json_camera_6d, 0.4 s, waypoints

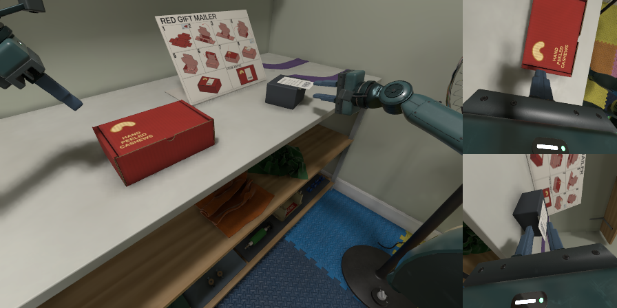R 268 -199 648, -56 -33 76, -15 -86 -48, 28. L -305 -100 405, 37 51 78, 64 46 -61, 0. Base. Head -20 38. Camera 333, 0 -79 -62
{"right": {"position": [0.268, -0.199, 0.648], "rotation": [-0.815, 0.382, -0.436, -0.148, -0.864, -0.481], "gripper": 0.028}, "left": {"position": [-0.305, -0.100, 0.405], "rotation": [0.672, -0.723, 0.161, 0.645, 0.463, -0.608], "gripper": 0.000}, "base": [0.000, 0.000, 0.000], "head": [-0.350, 0.665]}

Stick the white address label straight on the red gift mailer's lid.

{"right": {"position": [0.292, -0.201, 0.653], "rotation": [-0.845, 0.400, -0.355, -0.184, -0.840, -0.510], "gripper": 0.028}, "left": {"position": [-0.305, -0.099, 0.406], "rotation": [0.672, -0.723, 0.161, 0.645, 0.463, -0.608], "gripper": 0.000}, "base": [0.000, 0.000, 0.000], "head": [-0.350, 0.665]}
